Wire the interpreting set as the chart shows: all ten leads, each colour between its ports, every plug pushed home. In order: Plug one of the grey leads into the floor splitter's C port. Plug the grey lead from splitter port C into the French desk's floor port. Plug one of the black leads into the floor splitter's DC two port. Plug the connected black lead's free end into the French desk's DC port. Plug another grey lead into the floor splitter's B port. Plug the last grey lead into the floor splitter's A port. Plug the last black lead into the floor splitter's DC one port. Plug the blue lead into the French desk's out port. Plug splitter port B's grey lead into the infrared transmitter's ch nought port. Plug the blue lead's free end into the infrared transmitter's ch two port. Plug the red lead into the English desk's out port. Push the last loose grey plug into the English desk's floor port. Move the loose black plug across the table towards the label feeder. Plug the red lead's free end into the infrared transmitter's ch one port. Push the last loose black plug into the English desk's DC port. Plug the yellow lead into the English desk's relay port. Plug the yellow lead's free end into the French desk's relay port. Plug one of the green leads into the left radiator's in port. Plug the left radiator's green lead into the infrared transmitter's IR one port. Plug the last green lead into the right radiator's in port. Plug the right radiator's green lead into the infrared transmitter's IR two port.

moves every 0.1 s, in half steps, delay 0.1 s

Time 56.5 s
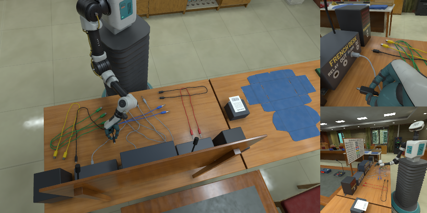C563 R463789338514579441403500476002t515535623i516559624m506545562r490543555l478542550e441755440

R573514462500498500500
R545520446
R529524441t503514495i502486495
R517520447t504518493i503483493
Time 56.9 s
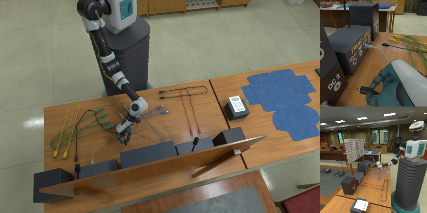C563 R476792330515579441403499475002t515535623i516559624m506545562r490543555l478542550e452749432

R510514460t504521492i504480492
R505506479t504523491i504477490
Rt504525489i502474487
R501496502t505518493i498481491
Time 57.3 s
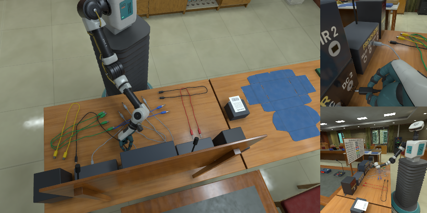C563 R478796323515579441403500475001t514536623i520559625m506545562r490543555l478542550e456745426

Rt505510497i500489496
Ri500489496
hold
hold
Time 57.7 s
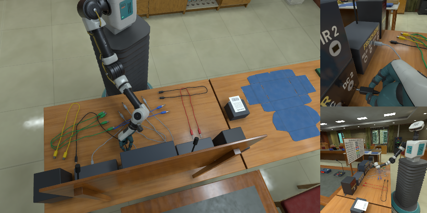C563 R478796323515579441403500475002t516535624i516559625m506545562r490543555l478542550e456745426

hold
hold
hold
hold
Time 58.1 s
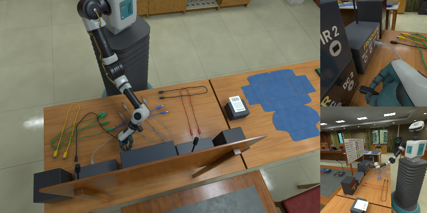C563 R478795323515579441403500475002t517535624i516559625m506545562r490543555l478542550e456745426

R502496492500502500500
R505494484
R506492481
R504494486
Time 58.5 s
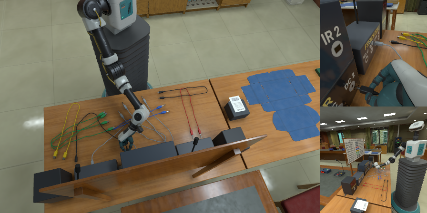C563 R478795321515579440403500476002t517535624i516559625m506545562r490543555l478542550e458742423

R503496489
R502496492
R502496495
Rt502514495i502486495m500500501
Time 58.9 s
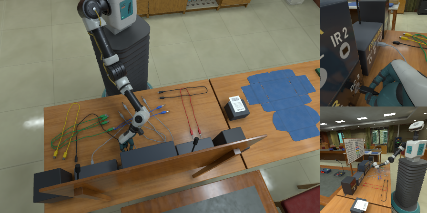C563 R479796319514579441403500476002t516535624i516559625m506545562r490543555l478542550e459740421

Rt503517494i503483493
Rt504520492i504480491
Rt504523490i504477489
R504494498t504527487i504473486
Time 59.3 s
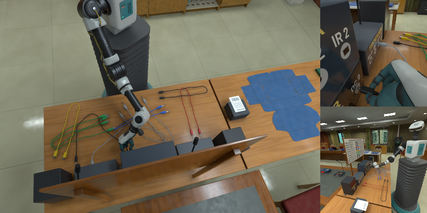C563 R479795319514579441403500476001t517536623i519559625m506545563r490543555l478542550e459740421

R507492496499500498500t504526488i503473486
R512492493
R514492492
R512492489
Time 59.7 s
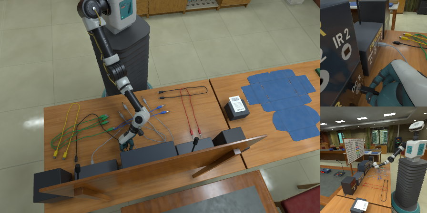C563 R479795318514579441403500477001t516536623i516559624m506545563r490543555l478542550e461738420

R511492487
R510494485
R510494481
R510494481
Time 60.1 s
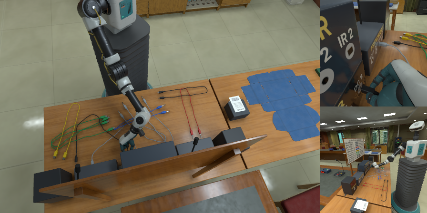C563 R480795317514579441403500477001t515537623i516559624m506545563r490543555l478542550e462736418

hold
R510492490
R510492490t504525488
hold
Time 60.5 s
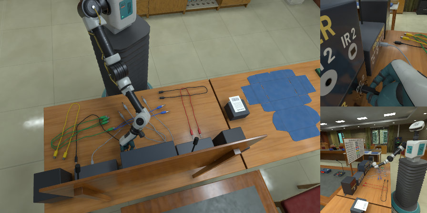C563 R480795316514580441403500477000t515537623i516560624m506545563r490543555l478542550e463735417

hold
R507494496
R504494503
R502496508
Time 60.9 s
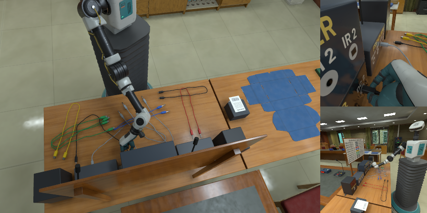C563 R480795316514579441403500477000t514538622i516560625m506545563r490543555l478542550e462736418

R500498512
hold
hold
hold
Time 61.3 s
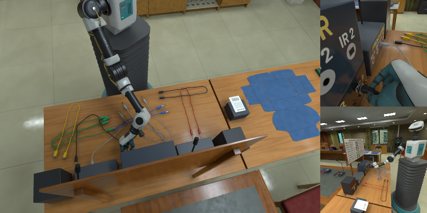C563 R480795317515579440403500476000t515537623i516560625m506545563r490543555l478542550e461738420

hold
Rt502519492i504478491
Rt500507498i501492498
Rt500499500i500501500
Rt500497500i500503500
Rt500495500i500505500
